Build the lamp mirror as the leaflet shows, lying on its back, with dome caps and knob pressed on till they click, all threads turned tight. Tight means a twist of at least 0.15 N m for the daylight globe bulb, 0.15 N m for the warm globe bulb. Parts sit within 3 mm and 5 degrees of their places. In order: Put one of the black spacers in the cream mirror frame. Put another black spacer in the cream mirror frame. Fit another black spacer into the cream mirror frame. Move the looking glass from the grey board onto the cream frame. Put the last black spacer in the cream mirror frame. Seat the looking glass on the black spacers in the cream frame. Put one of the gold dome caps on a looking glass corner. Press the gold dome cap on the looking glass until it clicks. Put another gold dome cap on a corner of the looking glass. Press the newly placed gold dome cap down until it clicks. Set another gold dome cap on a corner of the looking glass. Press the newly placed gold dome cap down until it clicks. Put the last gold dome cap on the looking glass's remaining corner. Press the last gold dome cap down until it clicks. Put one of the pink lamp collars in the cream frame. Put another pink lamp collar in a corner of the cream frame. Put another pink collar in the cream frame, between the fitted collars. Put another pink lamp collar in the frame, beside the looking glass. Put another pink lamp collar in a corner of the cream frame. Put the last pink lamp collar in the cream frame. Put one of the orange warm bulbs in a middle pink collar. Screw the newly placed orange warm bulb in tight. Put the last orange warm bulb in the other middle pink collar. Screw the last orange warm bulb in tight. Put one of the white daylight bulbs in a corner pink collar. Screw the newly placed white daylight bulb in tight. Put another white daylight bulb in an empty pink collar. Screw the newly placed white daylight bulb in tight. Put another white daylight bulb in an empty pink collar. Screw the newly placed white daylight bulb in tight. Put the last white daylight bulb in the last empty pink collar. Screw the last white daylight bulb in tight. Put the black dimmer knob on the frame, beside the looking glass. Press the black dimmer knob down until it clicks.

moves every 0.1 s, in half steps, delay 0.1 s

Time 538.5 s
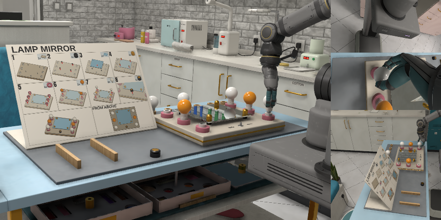C515 R590578583515589543471546416036t512514605i520562605m505562605e632493530

R491500510499662502500t503516497m500493498
R495500511501662502500t503517497i499492499m500492498
R496500513502662501500
R499500512500660500500
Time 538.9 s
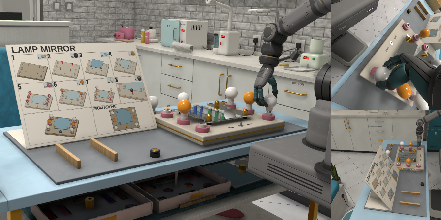C515 R589578583543589516417546469035t511514605i520561605m506562605e625489526

R502500513500660500500
R505500512500662500500
R507500511500662500500
R510500509502662501500
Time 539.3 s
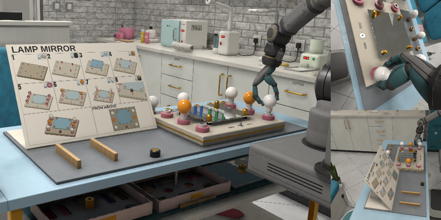C515 R589578584540589477423546545035t511514605i520561606m506562605e618486522

R511500505502662501500
R512500503500662500500
R513500500500660500500t504516497i499492498
R513500498500660500500
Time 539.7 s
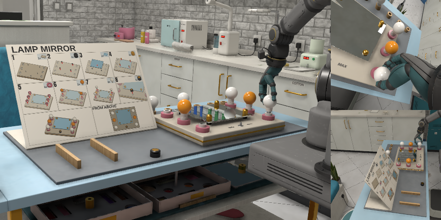C515 R590578584507589455486545588035t511515605i520561606m506562605e613485518

R512500495501660498500
R511500493499662498500
R507500490499662498500
R505500489498662499500
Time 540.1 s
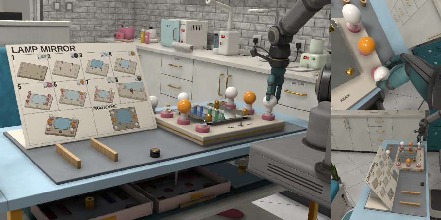C515 R591578584469589466559546567035t512515605i520562605m506562605e611485515

R503500488498662499500
R500500487498662499500
R498500487498662499500e510504522
R495500488498660499500
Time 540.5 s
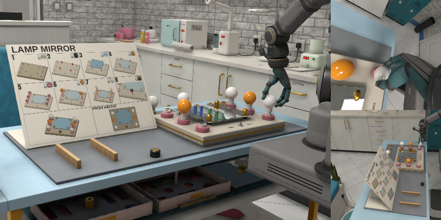C515 R591578583454589502589546496035t512515605i520562605m506562605e611485516

R495500490498642499500
R495500494498598499500
R497500497
hold
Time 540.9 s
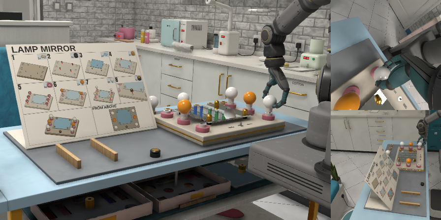C515 R590578583469589534559546434035t513515605i520562605m506562605e612485519

hold
hold
R500500500500496500500t502514498i499493499m499493498
R502500501500486500500t501506499i499497499m500497499
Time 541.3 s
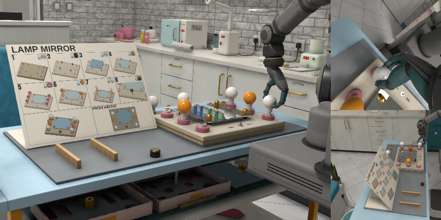C515 R590578583472589536554546429035t514515605i520562605m506562605e612486520

R503500503500448500500t500499500i500501500m500501500
R506500508500406500500
R505500510500372500500t499499500i500502500m500502500
R505500512500356500500t499498500i500502500m500503500
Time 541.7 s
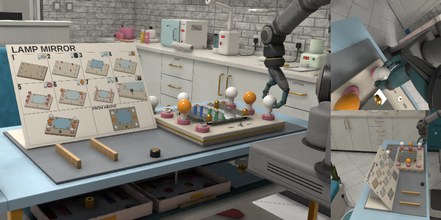C515 R590578583465589530568546442038t514513605i520563605m506563605e612485519

R503498511500350500500t499496500i500505500m500505500
R500498513501348498500t499495500i500505500m500506500
R499498512501348498500t499497500m500504500
R495500511501348498500
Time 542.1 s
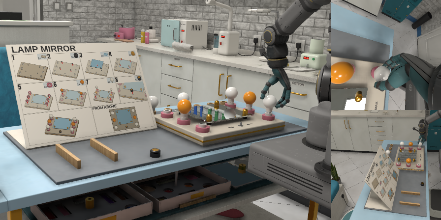C515 R591578583454589496588546508046t513510605i520568605m506568605e611485517

R493500510501348498500
R491500508502348499500t500501500
R490500505502348499500
R491500503504348499500
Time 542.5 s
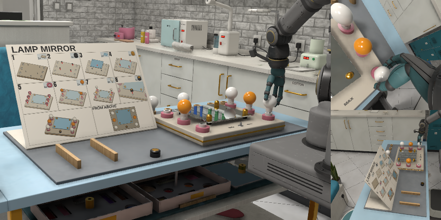C515 R590578584473589464554545571048t513508605i520569605m506570605e611485516

R489500501504348499500
R489500501504348501500e517502511
R490500499502348501500
R492498498500348500500
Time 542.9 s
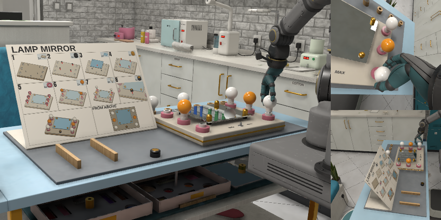C515 R590578584508590457483543589048t513509605i520569605m506570605e612485516

R493498496499348498500
R494498492497348497500
R495500490499348498500e538512534
R497500491499348498500
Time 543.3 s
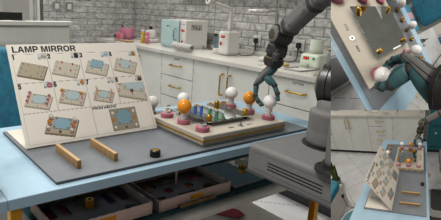C515 R589578584538590477424544547048t513509605i520569605m506570605e616486520

R501500490501348498500
R503500490501348498500
R505500491500348500500
R507500492498350499500e541518523
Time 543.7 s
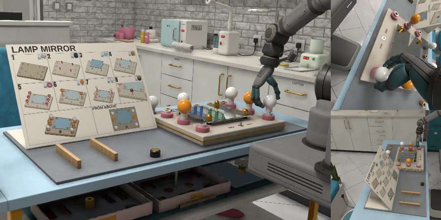C515 R589578583544589513414546475048t513509605i520569605m506570605e622488525

R508500494498350499500
R510500495500350500500
R511498497500348500500
R511498499500356500500
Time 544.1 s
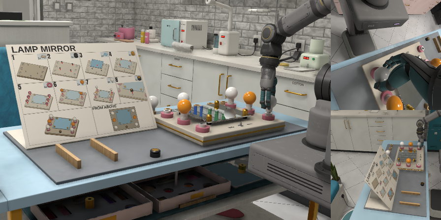C515 R590578583520589541461545420048t513509605i520569605m506570605e628491528

R508498500500394500500
R504500501
hold
hold
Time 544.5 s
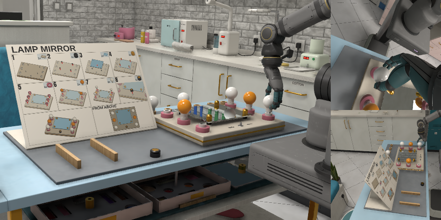C515 R590578582491589544517545413048t513509605i520569605m506570605e633493530

hold
hold
Rt500505500i500495500m500495500
R499500502500502500500
R499500502500504500500i500495500m500495500
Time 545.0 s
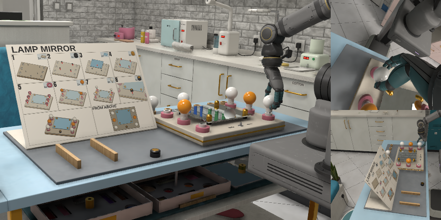C515 R590578582490589544519545413044t513511605i520567605m506567605e634493530

R499500502500508500500t500499500i500495500m500495500
R500500500500512500500i500495500m500495500
R498500499500522500500i500495500m500495500
R496500501500560500500t500503500i500499500m500498500
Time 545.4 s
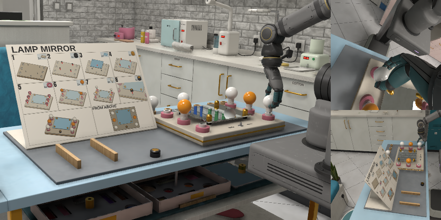C515 R590578582492589545515545412038t513511605i520562605m506562606e633493530

R491500503500604500500t501511498i499496499m500496498
R488500505500640500500t501517497i499493498m499493497
R488500507500656500500t502518497i499492498m499491497
R489500507500660500500t501518497i499490498m499490497
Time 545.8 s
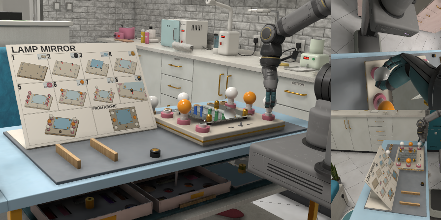C515 R590578583516589543468546417035t513514604i520561605m505561605e630491529

R491498510500660500500m500490497
R492498512500662500500
R496498513499662502500t502518496
R498500514499662502500
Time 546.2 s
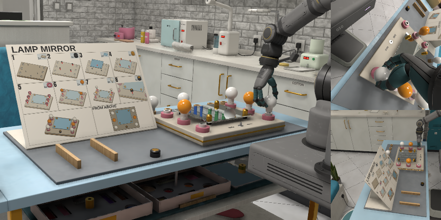C515 R589579583544589514416546473034t512514604i521560605m505561605e623488526

R502500513502662501500
R505500512500660500500
R507498511500660500500
R510498509500662500500
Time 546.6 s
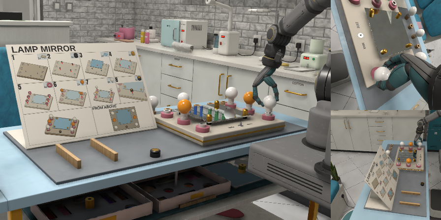C515 R589579584539589475425546548034t511514604i521560605m505561605e617486522

R510498507500662500500t504518497
R512500503501662498500
R512500501501662498500
R513500498501662498500
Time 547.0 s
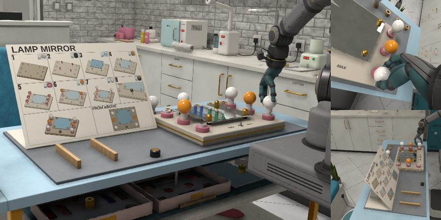C515 R590579584505589454490546588034t512514604i521561605m505561605e613485518

R512500495500662500500
R511500493500660500500
R509500490501660498500
R506500487499662498500
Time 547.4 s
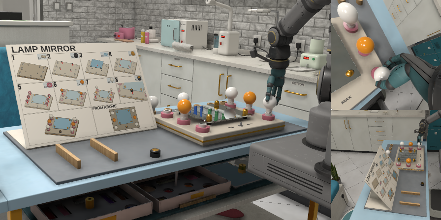C515 R591579584467589467562546564034t512514605i521561605m505561605e611485516

R504500487499662498500
R500500485498662499500
R498500487498662499500e509504519
R495500488498662499500
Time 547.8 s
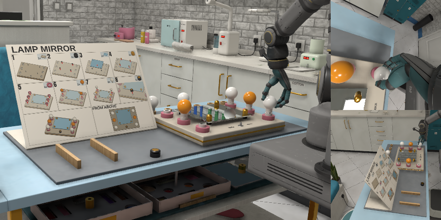C515 R591579583454589504588546492034t513514605i521561605m505561605e611485517

R493500489498654499500
R494500492498612499500
hold
R498498499498524499500
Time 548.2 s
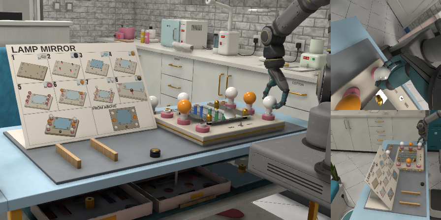C515 R591579583470589535558546433034t513514605i521561605m505561605e612486519

hold
hold
hold
R500498500500496500500t500509499i499495499m500495499
R500498500500488500500t500499500i500499500m500499500
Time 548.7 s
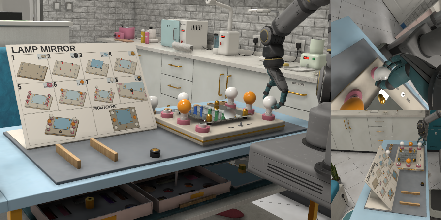C515 R590579583473589536554545429034t514514605i521561605m505561605e612486520

R503498503500450500500i500501500m500501500
R504500507500408500500t500499500i500502500m500502500
R505500510500372500500t500498500i500502500m500502500
R505500512500356500500t500497500i500502500m500503500
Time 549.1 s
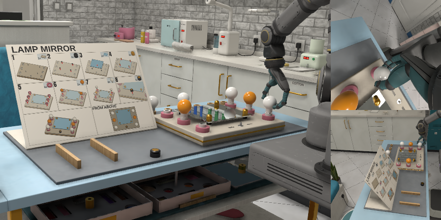C515 R591579583463589527572545448039t514512605i521564605m505563606e612486519

R503500511500352500500t499495500i500506500m500506500
R500500513500352500500t499497500
R499500512500352500500t499499500i499504500
R497498512501352498500
